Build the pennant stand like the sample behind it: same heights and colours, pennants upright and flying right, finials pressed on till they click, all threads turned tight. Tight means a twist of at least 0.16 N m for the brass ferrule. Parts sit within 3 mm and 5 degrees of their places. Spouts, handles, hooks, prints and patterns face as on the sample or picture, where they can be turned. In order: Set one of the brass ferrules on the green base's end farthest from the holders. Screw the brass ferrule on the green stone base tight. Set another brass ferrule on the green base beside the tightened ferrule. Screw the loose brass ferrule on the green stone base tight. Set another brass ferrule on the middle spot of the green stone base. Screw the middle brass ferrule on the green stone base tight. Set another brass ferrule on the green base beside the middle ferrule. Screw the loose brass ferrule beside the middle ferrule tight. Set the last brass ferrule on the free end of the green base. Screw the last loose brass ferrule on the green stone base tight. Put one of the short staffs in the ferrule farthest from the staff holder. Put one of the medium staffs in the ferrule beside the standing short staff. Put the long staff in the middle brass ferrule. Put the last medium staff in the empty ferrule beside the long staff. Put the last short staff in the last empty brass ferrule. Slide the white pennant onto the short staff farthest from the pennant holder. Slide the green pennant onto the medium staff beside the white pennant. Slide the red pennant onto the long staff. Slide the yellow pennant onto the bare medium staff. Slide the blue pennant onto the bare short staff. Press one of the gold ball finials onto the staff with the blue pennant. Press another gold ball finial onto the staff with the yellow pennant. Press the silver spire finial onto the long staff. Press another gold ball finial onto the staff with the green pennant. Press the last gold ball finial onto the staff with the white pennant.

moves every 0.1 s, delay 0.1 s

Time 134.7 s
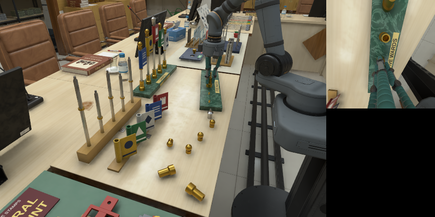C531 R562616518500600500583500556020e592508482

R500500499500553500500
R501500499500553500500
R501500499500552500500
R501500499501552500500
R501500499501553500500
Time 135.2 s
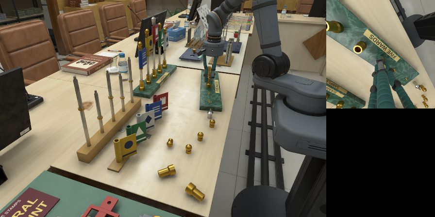C531 R562616518500600500589500455020e588508479

R501500499501553500500
R501500499500552500500
R501500499500552500500
R501500499500553500500
R501500499500553500500
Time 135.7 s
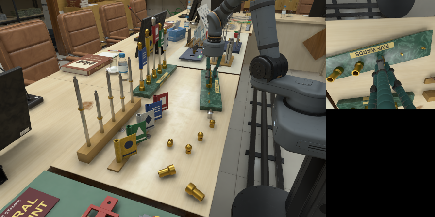C531 R562616518500600500523500403020e586508477

R501500499501553500500
R501500499501551500500
R501500499500544500500
R501500499500534500500
R501500499500519500500
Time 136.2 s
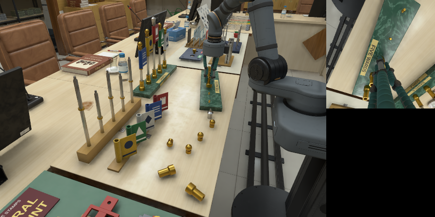C531 R562616518500600501435501424020e584509475

R501500499500507500500
hold
hold
R500499500500500500500
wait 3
R500499499500496500510
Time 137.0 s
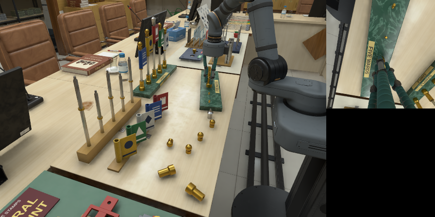C531 R562616518500600501430501429020e583509474

R501500499500492500506
R501500499499482500500
R500500500499470499500
R500500500500458499500
R500500500500449500500
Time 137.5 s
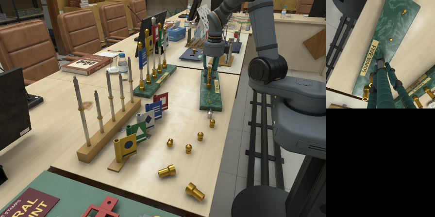C531 R562616518501600500451500413027e584509475

R500500500499445500500
R500500501499444500500
R500500500499444500500
R500500500500444500500
R500500500500444500500
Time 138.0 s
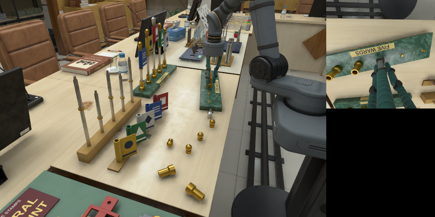C531 R562616518501600500555500416027e586508477

R500500500499444500500
R500500500499444500500
R500500500499444500500
R500500500499444500500
R500500500499444500500
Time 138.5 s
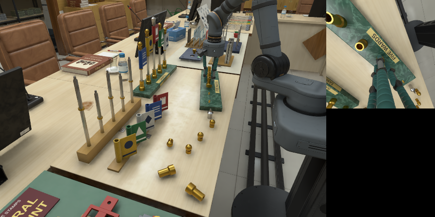C531 R562616518501600501600499505027e589508479

R500500500500444500500
R500500500500444500500
R500500500499444500500
R500500500499444499500
R500500500499444499500
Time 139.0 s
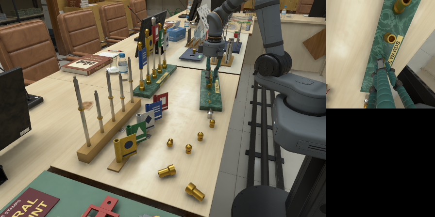C531 R562616518500600501555499583027e592507481

R500500500499444500500
R500500501499444500500
R500500501500444500500
R500500500500444500500
R500500500499444500500
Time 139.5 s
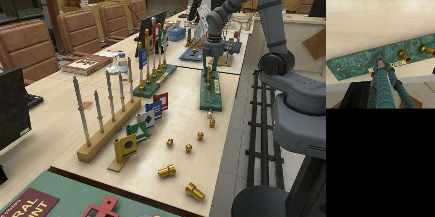C531 R562616518501600501456500590027e594508483

R500500500499444500500
R500501500500446500500
R500500500500454500500
R500500500500464499490
hold
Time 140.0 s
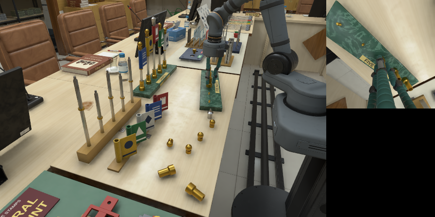C531 R562616518500600501401500514027e597508485

R500500500500500500500
R500500500500517501500
R500500499500530500500
R500500499500542500493
R501500499500551500500
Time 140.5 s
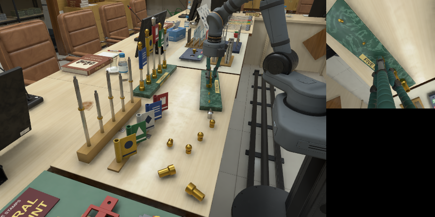C531 R562616518501600501404500528021e596508485

R501500499500556501500
R501500499500557501500
R501500499500556500500
R501500499500556500500
R501500499500557500500
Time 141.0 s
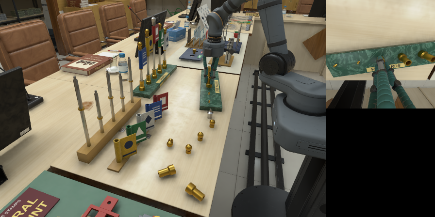C531 R562616518500600501463500593021e594508483

R501500499500557500500
R501500499500556500500
R501500499500556500500
R501500499501557500500
R501500499501557500500
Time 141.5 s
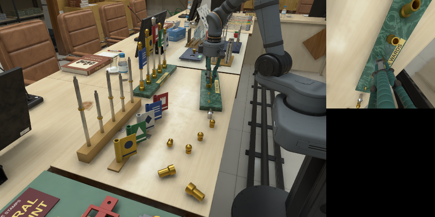C531 R562616518501600500569500572021e591508481

R501500499501557500500
R501500499500556500500e498500497
R500500499500556501500
R501500499500556501500
R500500499501557500500
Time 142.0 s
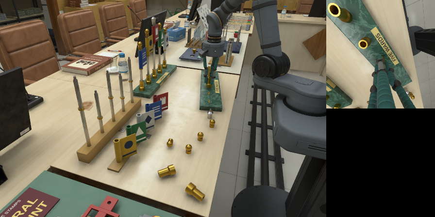C531 R562617518500600500597500477021e589508479

R500500499501557500500
R500500499500556500500
R501500499500556500500
R501500499500556500500
R501500499500556500500
